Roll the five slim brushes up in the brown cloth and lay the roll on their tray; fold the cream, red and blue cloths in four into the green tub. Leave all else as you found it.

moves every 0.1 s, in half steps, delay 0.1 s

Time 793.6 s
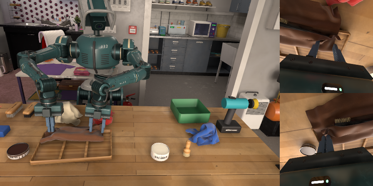C526 R405642431502599484599501514003e353579495 L454642435491599489599510507044e507586500

L501498506
hold
R500500500
hold
R501500502 L497500503
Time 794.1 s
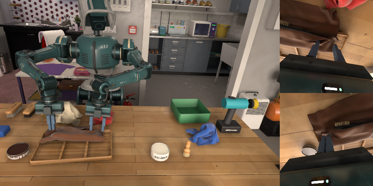C526 R404641434502599484599500514003e351578496 L454642437490599489599510507044e508586501

R502502510 L491500508
R506502519 L484500514
R506502524 L479500518
R505502522 L479502518
R506506519 L480504515
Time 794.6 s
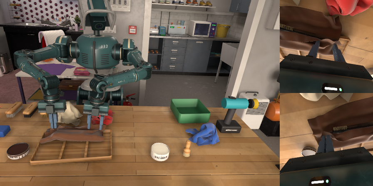C526 R405641438502599484599500514003e349578496 L451642440490599489599510507044e508586501

R507508516e496496502 L480508515
R507510516e496498502 L480510515
R505508515e495498502 L482508514
L489504509
R501500502
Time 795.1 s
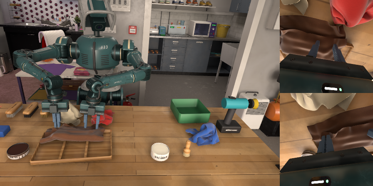C526 R407644442502599484599500514003e347578497 L446644444490599489599510507044e507588500

hold
hold
R498494505497496499508 L502492505499500494500
R493486510496494500517 L505484511497502488500
R490480511495492498500 L507480516496504486500
R490480511493490499509 L508480518494506487500
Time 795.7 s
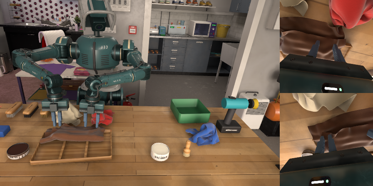C526 R406642443502598483599500516018e345577498 L446642445495599488600506506044e507586500

R484482507490488498500 L512482517492510492500
R481484506488486497507 L514484518493512499500e530484509
R478486505488486497500 L519486518491516500500
R476488504488486497506 L521488517489518500500
R477492503489488496500 L520492515492516501500
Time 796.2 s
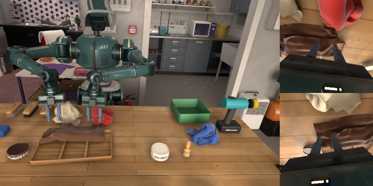C526 R402637445507596474596500528034e336574502 L450637450499598481600500496044e513582502

R484492503490492498500 L514492511494512501500
R490496502495496498500 L508496508496508500500
hold
hold
hold
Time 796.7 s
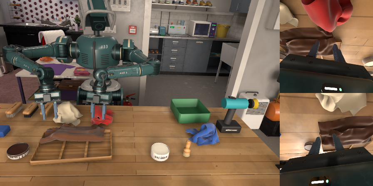C526 R398636446512594468594500534040e329575506 L453635453496597476599500486044e520582505

L500500500
R502500499501498502496
R506500499503492501500 L509498500502500504500
R512500501503484503496 L517496499501500508500
R519498505504478505500 L526496500500500511500
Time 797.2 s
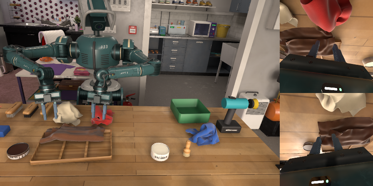C526 R398636446512594469593500537036e330575505 L453635453496597476599501486044e520582505

R524498505506474504495 L530494500501500513500
R526498504508470503500 L532494499502500514500
R526498504509468505496 L532494499502500514500
R528498505507466506500 L530494500503500512500
R528498505507466506496 L526494500503500512500
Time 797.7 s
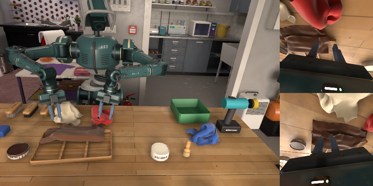C526 R405635447515597479579501562023e335575502 L462634453483596478598514486044e530584511

R528498505508466508500 L520496500502500510500
R531498506507464506496 L513498501501500506500
R531498506507464506500e532492488 L506500499
R528498505505466507495e536494487 L502500499
R526498504502468505500e532498488
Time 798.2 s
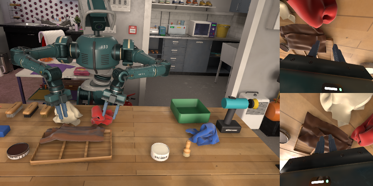C526 R414635449514599491554500584011e344575498 L466633453477595479597521486044e535585515

R524500505502470505500
R522500506501472506500
R524500505496472506500
R524502505494470507500
R524504505492470508503
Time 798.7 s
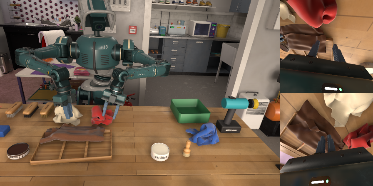C526 R420635450511599494527503596010e351575496 L466633453477595479597521486044e535585515

R524506505492470506503
R524506505490470507496
R522508506490472507500
R522508506490474507495
R518510505491476504500
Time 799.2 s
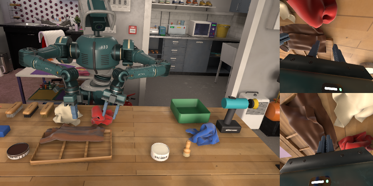C526 R427636452507599488499512599000e357575495 L466633453477595479597521486044e535585515

R514512503493480503500
R510512502495486502500
R507512501496492502500e508496499
R504520500 Le500494500
R502526499
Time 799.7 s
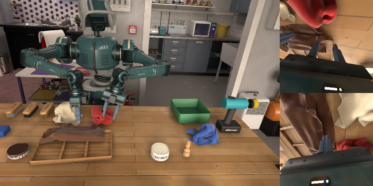C526 R430639453506598483485517597000e359575494 L466633453477595479597521486044e535585515

R499534498500500500500
R499540498
R499536498
R499528498
R500514500
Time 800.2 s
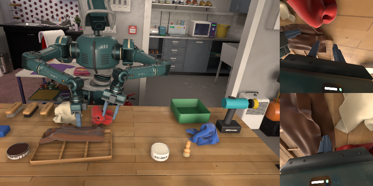C526 R430649452506598483485517597000e360579494 L466633453477595479597521486044e535585515

R500504500
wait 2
R500500496
R501498488503500501500
R501498487
R501496487503500501500
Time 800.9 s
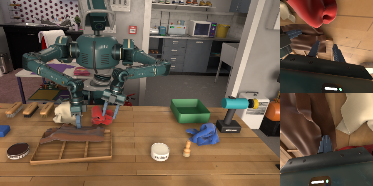C526 R430650451506599484485517597000e361580494 L466633453477595479597521486044e535585515

R501496487503500501500
R501494488504500500500
R500494489504500500500
R499494487504500500500
R500496489506500499500
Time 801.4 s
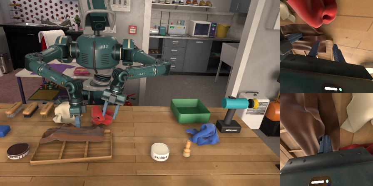C526 R430649447505599487484513598000e364581493 L466633453477595479597521486044e535585515

R500496491507500501500
R500496491508500503500
R500496491509500500500
R500498491
R500500489
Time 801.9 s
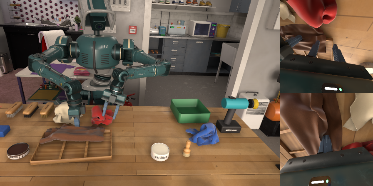C526 R430648445504600494484507599000e369581493 L466633453477595479597521486044e535585515

R500500489
R500500491
R502500495
hold
hold
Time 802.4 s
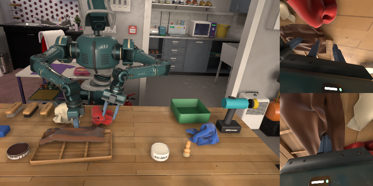C526 R430648442505600495484506599000e371582493 L466633453477595479597521486044e535585515

hold
hold
hold
hold
hold
R500500496503500501500
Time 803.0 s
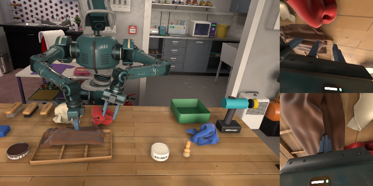C526 R430648442505600495484506599000e371582493 L466633453477595479597521486044e535585515

R500500491504500500500
R502500490504500500500
R502500490504500500500
R502502495503500501500
R499504498
